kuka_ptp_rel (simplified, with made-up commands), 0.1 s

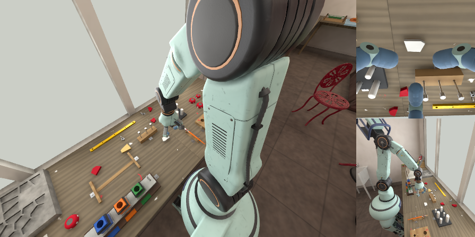R joints 14 4 134 3 35 -75, 312 -74 177, 1 1 -100, 52 85 1, 42, tips 0 -29 132, 25 14 132, -25 15 132. Torso joints 298. Base. Camera 23 156 725, 44 -45 -77, -72 -70 0

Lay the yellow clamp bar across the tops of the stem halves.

PTP_REL {A1 -2.39, A2 1.98, A3 -2.50, A4 -0.51, A5 0.44, A6 2.80}
GRIP(42.5)
